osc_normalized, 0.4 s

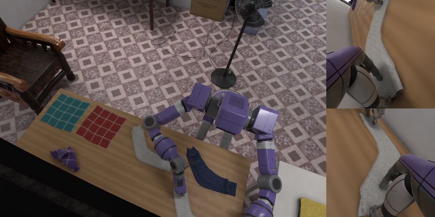R 539 -86 816, 0 0 -100, 84 54 0, 24, tips 15 20 125, 15 74 125, 6 44 74, -10 40 66. L 698 180 815, 41 -2 -91, 4 100 0, 18, tips 15 -24 124, 15 -71 125, 6 -43 73, -10 -40 65. Base. Camera 826 -91 2184, -47 -21 -86, -42 91 1

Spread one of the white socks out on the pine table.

[0.024, 0.019, 0.005, 0.000, 0.000, 0.000, 0.78, -0.001, 0.048, 0.000, 0.001, -0.042, 0.001, 0.000, 0.000, 0.000, 0.000, 0.000, 0.000, 0.001, -0.028, -0.002, 0.000, 0.000, 0.000, 1.00, 0.010, -0.140, -0.048, 0.021, 0.138, -0.048, 0.000, 0.000, -0.024, 0.000, 0.000, -0.017, 0.000, 0.000, 0.000]
